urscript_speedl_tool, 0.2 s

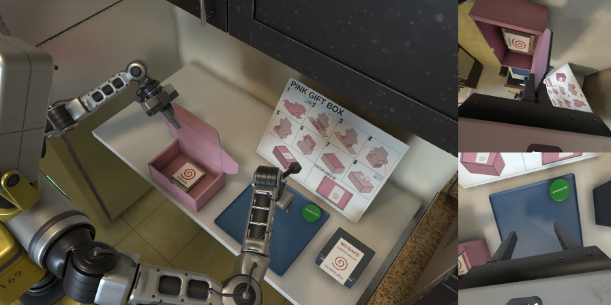R 136 986 555, 21 95 24, 76 0 -66, 75. L -169 929 805, 55 70 -44, 65 -3 76, 3. Base. Camera 1904, 0 80 60, 100 0 0

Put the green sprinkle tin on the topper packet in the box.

speedl(in_tool([0.170, 0.200, 0.057, -0.01, 0.22, 0.01]), a=5) # right
rq_move(87) # right
speedl(in_tool([0.000, 0.000, 0.000, 0.00, 0.00, 0.00]), a=5) # left
rq_move(243) # left
set_base([0.000, 0.000, 0.00])
